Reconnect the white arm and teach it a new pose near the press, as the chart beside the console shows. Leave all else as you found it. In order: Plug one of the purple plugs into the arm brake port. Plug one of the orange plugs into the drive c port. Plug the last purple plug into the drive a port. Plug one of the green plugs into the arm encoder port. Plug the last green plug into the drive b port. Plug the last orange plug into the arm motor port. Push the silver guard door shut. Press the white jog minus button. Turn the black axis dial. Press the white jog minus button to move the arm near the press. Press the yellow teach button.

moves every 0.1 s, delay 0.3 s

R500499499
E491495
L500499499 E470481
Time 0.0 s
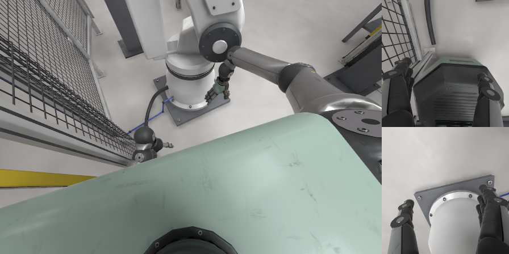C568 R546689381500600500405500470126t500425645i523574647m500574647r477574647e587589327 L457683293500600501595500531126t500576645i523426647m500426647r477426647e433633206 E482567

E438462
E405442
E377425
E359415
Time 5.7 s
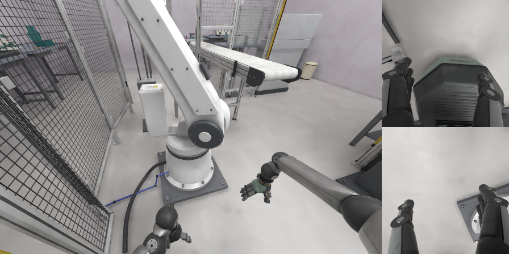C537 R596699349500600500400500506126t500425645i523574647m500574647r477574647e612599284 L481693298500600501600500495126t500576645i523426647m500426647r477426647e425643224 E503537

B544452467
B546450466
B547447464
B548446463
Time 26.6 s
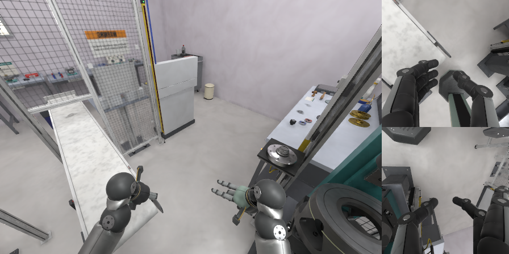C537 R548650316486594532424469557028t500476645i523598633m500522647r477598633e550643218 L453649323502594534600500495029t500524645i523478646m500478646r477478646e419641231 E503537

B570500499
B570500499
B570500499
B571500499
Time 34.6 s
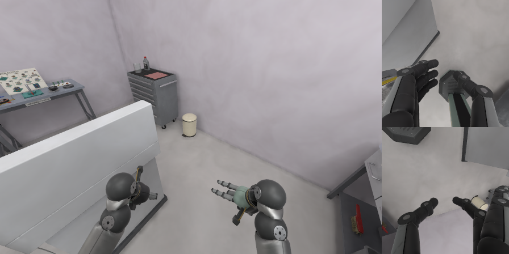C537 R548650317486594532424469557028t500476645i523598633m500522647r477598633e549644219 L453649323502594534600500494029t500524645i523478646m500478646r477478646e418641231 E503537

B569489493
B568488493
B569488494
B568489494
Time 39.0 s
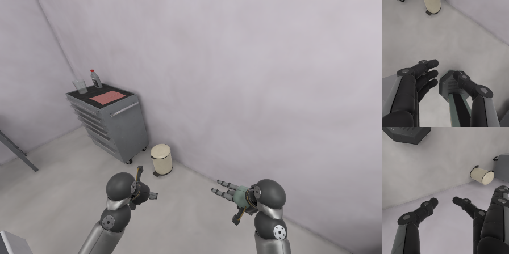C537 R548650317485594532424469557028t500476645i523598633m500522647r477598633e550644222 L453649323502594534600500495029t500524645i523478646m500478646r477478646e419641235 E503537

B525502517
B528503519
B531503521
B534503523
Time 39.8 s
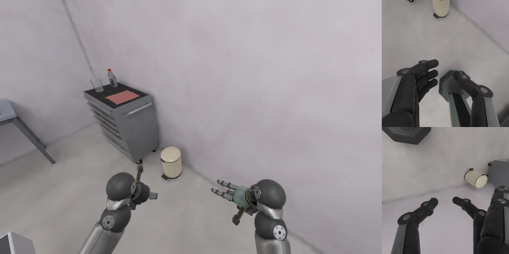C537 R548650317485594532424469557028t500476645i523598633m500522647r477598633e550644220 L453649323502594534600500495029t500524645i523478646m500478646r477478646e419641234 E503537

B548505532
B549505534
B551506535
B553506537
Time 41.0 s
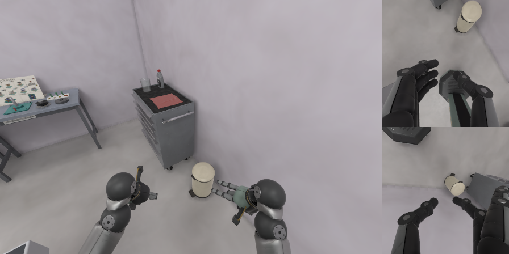C537 R548650317485594532424469557028t500476645i523598633m500522647r477598633e550643218 L452649323502594534600500495029t500524645i523478646m500478646r477478646e419641233 E503537

B566508546
B569508548
B569508548
B569508548
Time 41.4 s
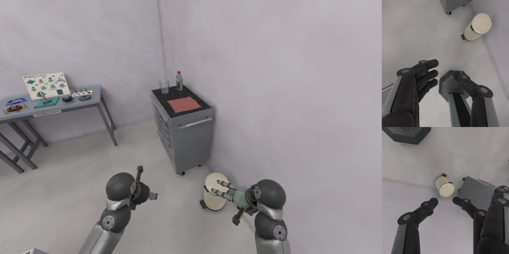C537 R548650316485594532424469557028t500476645i523598633m500522647r477598633e550643217 L452649323502594534600500495029t500524645i523478646m500478646r477478646e419641232 E503537

B568508547
B569509548
B570509548
B570508548
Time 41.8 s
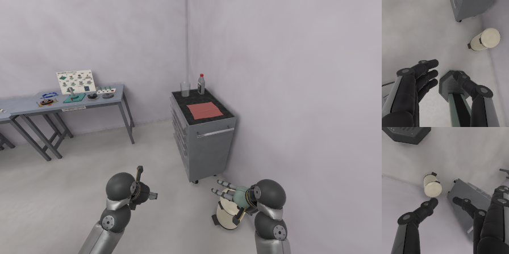C537 R548650316485594532424469557028t500476645i523598633m500522647r477598633e550643217 L452649323502594534600500495029t500524645i523478646m500478646r477478646e419641232 E503537

B568508547
B569509548
B568508547
B567508546
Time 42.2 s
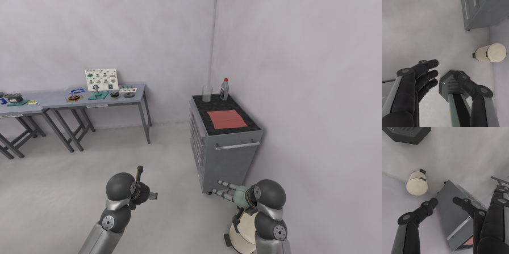C537 R548650316486594532424469557028t500476645i523598633m500522647r477598633e550643217 L453649323502594534600500495029t500524645i523478646m500478646r477478646e419641232 E503537

B567508547
B566508546
B564507544
B563507543
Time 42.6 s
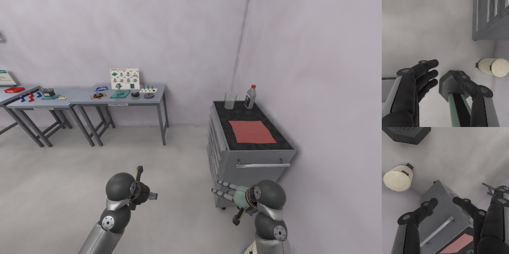C537 R548650316485594532424469557028t500476645i523598633m500522647r477598633e550644217 L452649323502594534600500495029t500524645i523478646m500478646r477478646e419641233 E503537

B563507543
B560507541
B559507541
B556507539
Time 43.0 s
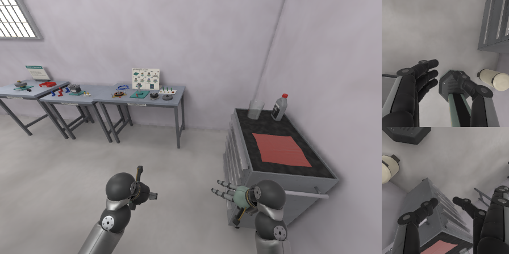C537 R548650316485594532424469557028t500476645i523598633m500522647r477598633e550643217 L452649323502594534600500495029t500524645i523478646m500478646r477478646e419641232 E503537

B554506537
B553506537
B551505536
B549505534
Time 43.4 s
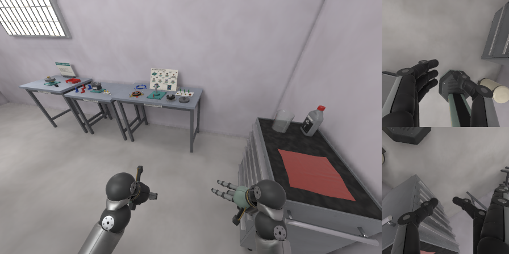C537 R548650316486594532424469557028t500476645i523598633m500522647r477598633e550643217 L453649323502594534600500495029t500524645i523478646m500478646r477478646e419641232 E503537

B545505531
B544505530
B541504528
B538504527
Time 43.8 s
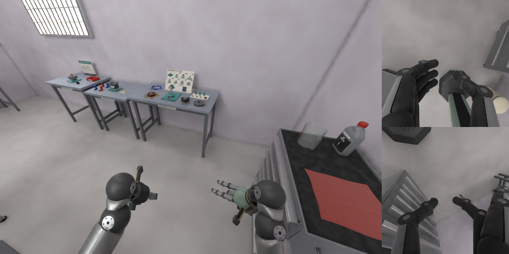C537 R548650316486594532424469557028t500476645i523598633m500522647r477598633e550643218 L452649323502594534600500494029t500524645i523478646m500478646r477478646e419641233 E503537

B535504525
B532503522
B529502520
B526502518
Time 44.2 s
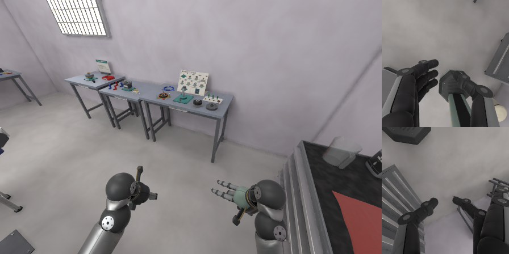C537 R548650316486594532424469557028t500476645i523598633m500522647r477598633e550643219 L453649323502594534600500494029t500524645i523478646m500478646r477478646e419641233 E503537

B524502516
B521502514
B517502512
B514501509
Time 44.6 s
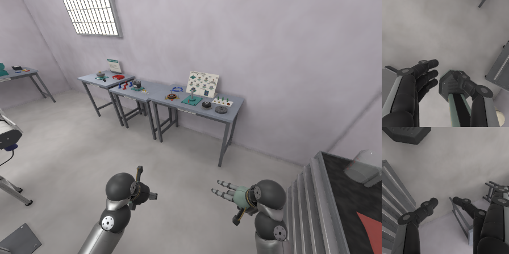C537 R548650316486594532424469557028t500476645i523598633m500522647r477598633e550643220 L453649323502594534600500495029t500524645i523478646m500478646r477478646e419641233 E503537

B511501507
B508501506
B504500504
hold
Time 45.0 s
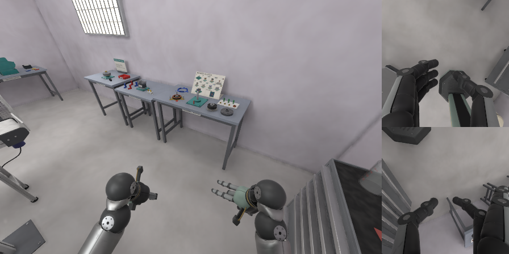C537 R548650316486594532424469557028t500476645i523598633m500522647r477598633e550643220 L453649323502594534600500494029t500524645i523478646m500478646r477478646e419641234 E503537

hold
hold
B501500501
B503499503
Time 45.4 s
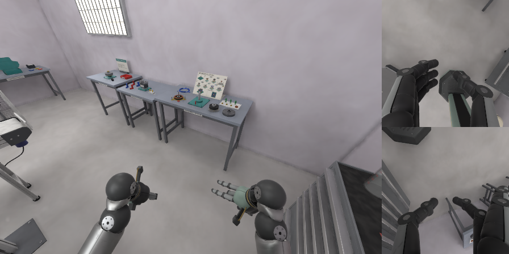C537 R548650316486594532424469557028t500476645i523598633m500522647r477598633e550643221 L453649323502594534600500494029t500524645i523478646m500478646r477478646e419641234 E503537

B506499505
B510498508
B513497510
B515497513
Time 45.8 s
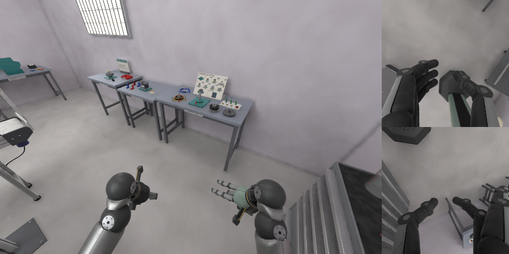C537 R548650317486594532424469557028t500476645i523598633m500522647r477598633e550644222 L453649323502594534600500494029t500524645i523478646m500478646r477478646e419641235 E503537

B518496515
B521496518
B524495520
B527495522
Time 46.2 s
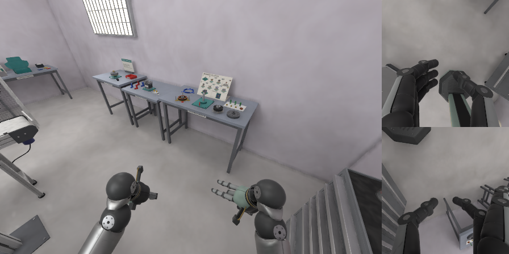C537 R548650317485594532424469557028t500476645i523598633m500522647r477598633e549644221 L453649323502594534600500495029t500524645i523478646m500478646r477478646e419641235 E503537

B530494525
B532494527
B535493530
B537493531
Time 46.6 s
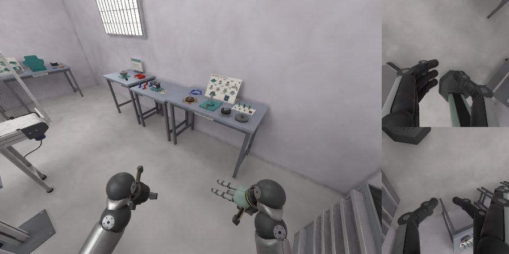C537 R548650317486594532424469557028t500476645i523598633m500522647r477598633e550644220 L453649323502594534600500495029t500524645i523478646m500478646r477478646e419641235 E503537

B540492533
B543492536
B546492538
B548491540
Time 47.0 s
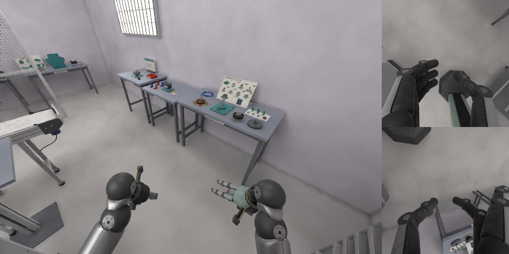C537 R548650317486594532424469557028t500476645i523598633m500522647r477598633e549644220 L453649323502594534600500495029t500524645i523478646m500478646r477478646e419641234 E503537

B548491541
B551491543
B554490545
B555490545
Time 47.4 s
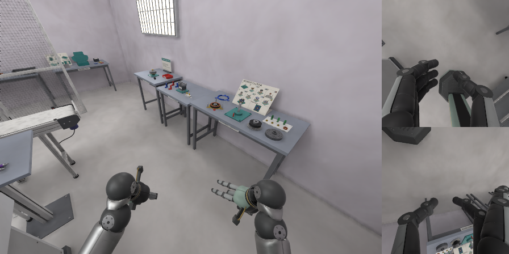C537 R548650316486594532424469557028t500476645i523598633m500522647r477598633e549643218 L453649323502594534600500495029t500524645i523478646m500478646r477478646e418641233 E503537

B557490548
B559490550
B561490550
B563489552
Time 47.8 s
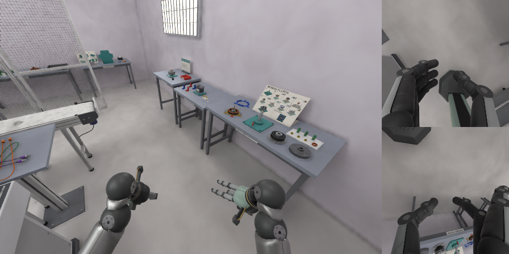C537 R548650317485594532424469557028t500476645i523598633m500522647r477598633e549644218 L452649323502594534600500495029t500524645i523478646m500478646r477478646e418641234 E503537

B564489554
B565489555
B567489556
B566489555
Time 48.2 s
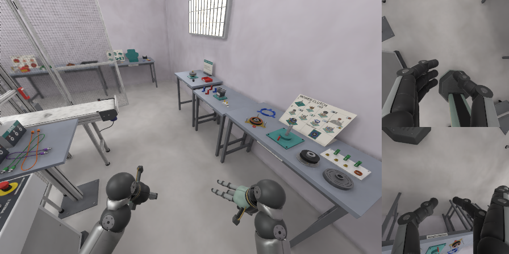C537 R548650317486594532424469557028t500476645i523598633m500522647r477598633e549644218 L453649323502594534600500495029t500524645i523478646m500478646r477478646e418641233 E503537

B568488556
B569488557
B570489558
B571489559
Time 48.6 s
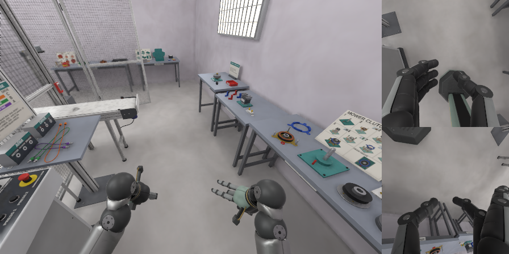C537 R548650317485594532424469557028t500476645i523598633m500522647r477598633e549644217 L452649323502594534600500495029t500524645i523478646m500478646r477478646e418641233 E503537

B571488559
B570488559
B571488560
B570489558
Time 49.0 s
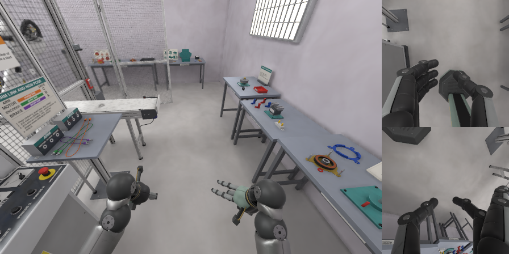C537 R548650317485594532424469557028t500476645i523598633m500522647r477598633e548644217 L452649323502594534600500494029t500524645i523478646m500478646r477478646e418641233 E503537

B571488559
B570488558
B569489558
B569489558
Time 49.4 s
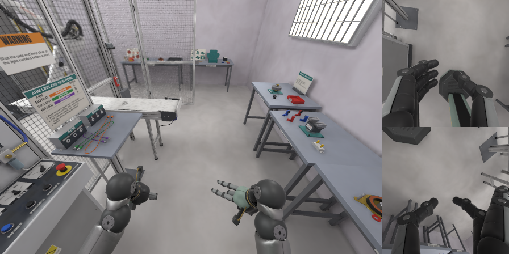C537 R548650317485594532424469557028t500476645i523598633m500522647r477598633e548644217 L452649323502594534600500495029t500524645i523478646m500478646r477478646e418641233 E503537

B570488559
B569488557
B568489556
B566489555
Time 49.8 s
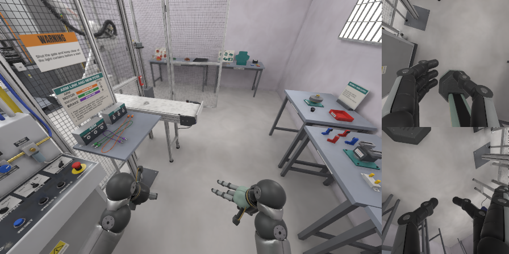C537 R548650316485594532424469557028t500476645i523598633m500522647r477598633e549644217 L453649323502594534600500495029t500524645i523478646m500478646r477478646e418641233 E503537

B564489554
B564489554
B563489552
B561490551
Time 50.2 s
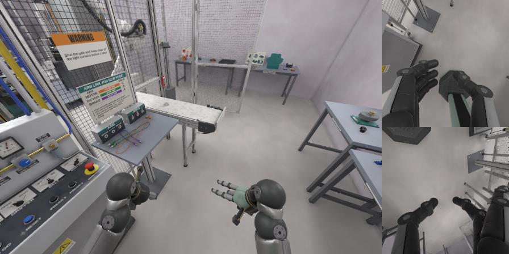C537 R548650316485594532424469557028t500476645i523598633m500522647r477598633e548643217 L452649323502594534600500495029t500524645i523478646m500478646r477478646e418641232 E503537

B560490550
B558490548
B557490547
B554490545
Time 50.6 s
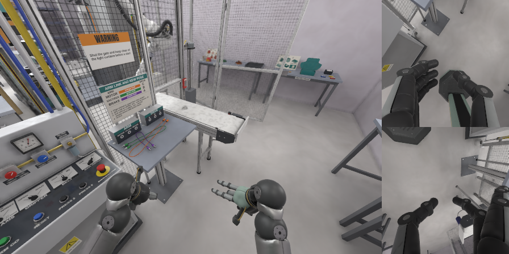C537 R548650316485594532424469557028t500476645i523598633m500522647r477598633e549643218 L452649323502594534600500495029t500524645i523478646m500478646r477478646e418641233 E503537

B551491543
B549491542
B547491540
B545491538
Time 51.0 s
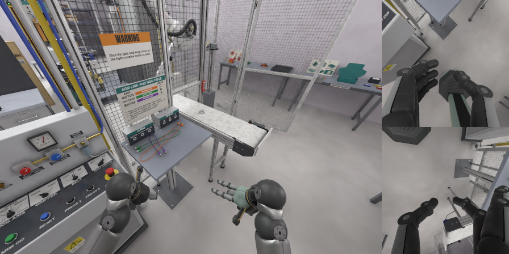C537 R548650316485594532424469557028t500476645i523598633m500522647r477598633e549643218 L453649323502594534600500495029t500524645i523478646m500478646r477478646e418641233 E503537

B544492536
B542492534
B538493532
B535494530
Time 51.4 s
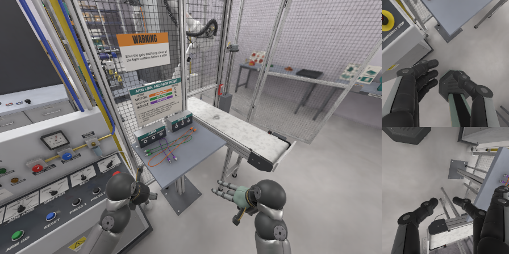C537 R548650316486594532424469557028t500476645i523598633m500522647r477598633e549643218 L453649323502594534600500494029t500524645i523478646m500478646r477478646e418641233 E503537

B533494528
B530494525
B528494523
B525495521
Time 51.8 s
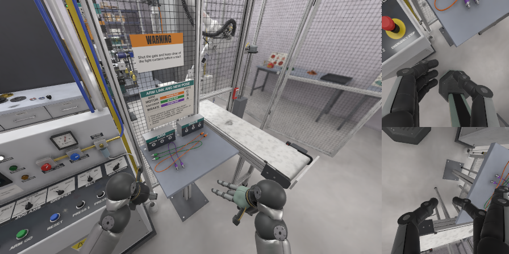C537 R548650316485594532424469557028t500476645i523598633m500522647r477598633e549643219 L453649323502594534600500495029t500524645i523478646m500478646r477478646e418641233 E503537

B522495518
B518496516
B516497514
B513498511
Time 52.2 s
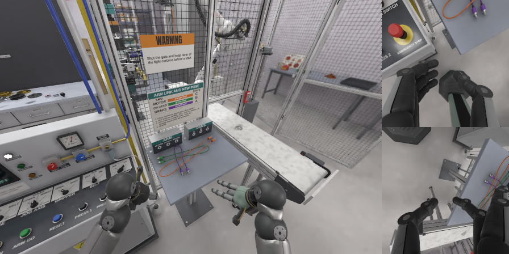C537 R548650316485594532424469557028t500476645i523598633m500522647r477598633e549643220 L452649323502594534600500494029t500524645i523478646m500478646r477478646e418641234 E503537

B510498508
B507498506
B505499504
hold
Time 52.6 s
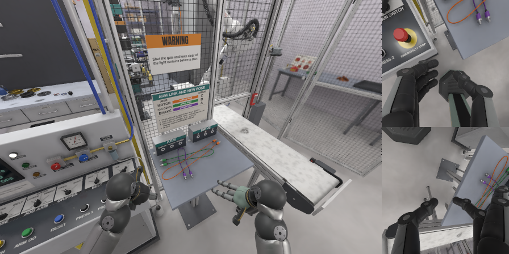C537 R548650316486594532424469557028t500476645i523598633m500522647r477598633e550643221 L453649323502594534600500494029t500524645i523478646m500478646r477478646e419641234 E503537

hold
hold
E504501
E523506
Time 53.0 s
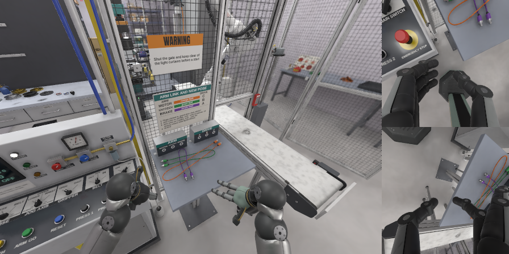C537 R548650316486594532424469557028t500476645i523598633m500522647r477598633e550643221 L453649323502594534600500495029t500524645i523478646m500478646r477478646e419641234 E503537

E548513
E568519
E567518
E547513
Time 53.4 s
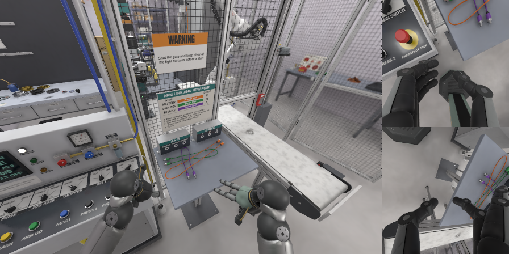C538 R552650314487594532427469561028t500476645i523598633m500522647r477598633e549643220 L457649326503594534599500490029t500524645i523478646m500478646r477478646e419641239 E506538

hold
hold
hold
hold
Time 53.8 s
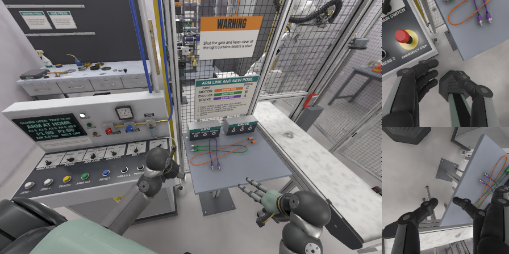C542 R572648299496594535444469577028t500476645i523598633m500522647r477598633e546642208 L483647334512594532594500465029t500524645i523478646m500478646r477478646e425639260 E520542

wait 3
B505497500
B513493499
B521488498
B529482498
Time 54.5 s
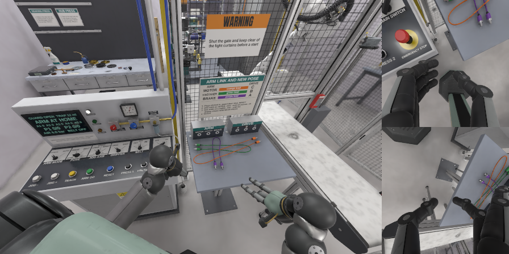C542 R573648298496594535446469578028t500476645i523598633m500522647r477598633e545642207 L485647335512594532593500463029t500524645i523478646m500478646r477478646e425639261 E521542

B538477497
B545474496
B549471496
B554468496
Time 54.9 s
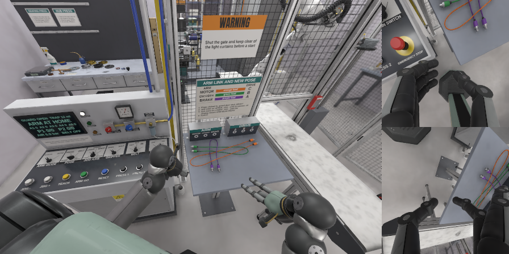C542 R574648298497594535446469578028t500476645i523598633m500522647r477598633e547642208 L486647335513594532593500463029t500524645i523478646m500478646r477478646e427639262 E521542

B555467496
B558466495
B559465495
B557466495
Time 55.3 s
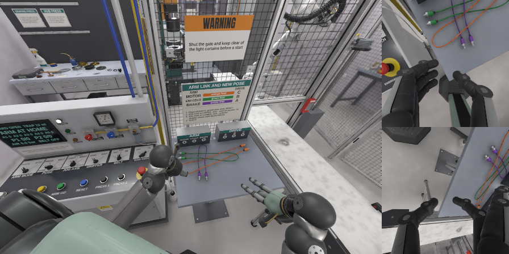C542 R574648298496594535446469578028t500476645i523598633m500522647r477598633e546642208 L485647335513594532593500463029t500524645i523478646m500478646r477478646e426639262 E521542

B554468496
B552470496
B546473496
B539477497
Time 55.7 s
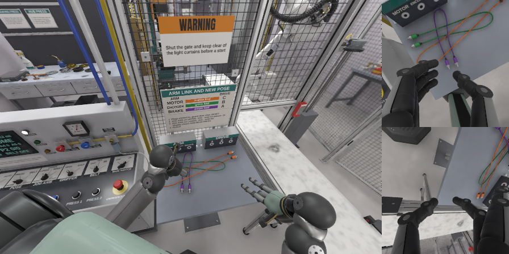C542 R573648298496594534446469578028t500476645i523598633m500522647r477598633e545642207 L485647334512594531593500463029t500524645i523478646m500478646r477478646e425639261 E521542

B532481497
B523486498
B515491499
B507496500
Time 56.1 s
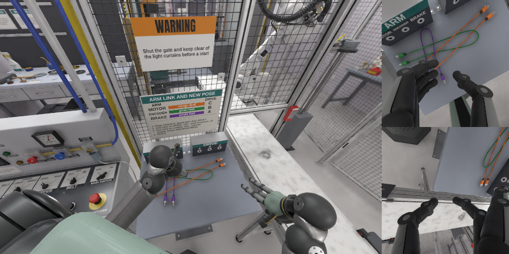C542 R573648297496594535446469578028t500476645i523598633m500522647r477598633e544642206 L485647334512594531593500463029t500524645i523478646m500478646r477478646e424639260 E521542

hold
hold
hold
hold
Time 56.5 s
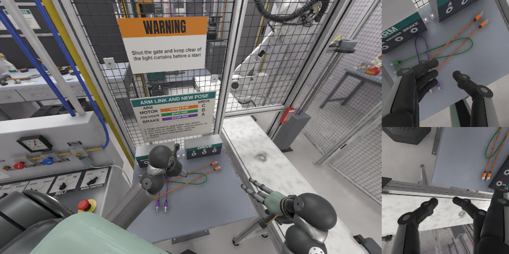C542 R573648297496594535446469578028t500476645i523598633m500522647r477598633e544641206 L485647334512594532593500463029t500524645i523478646m500478646r477478646e424639260 E521542

hold
hold
hold
hold
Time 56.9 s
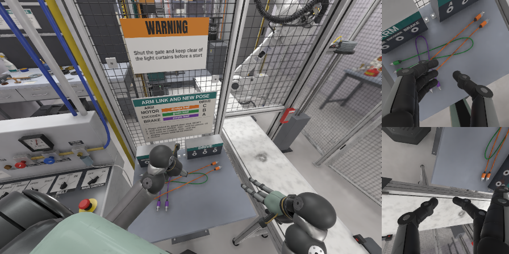C542 R573648298496594535446469578028t500476645i523598633m500522647r477598633e546642208 L485647335513594532593500463029t500524645i523478646m500478646r477478646e426639262 E521542

hold
hold
R501499500
R501497503501500499500
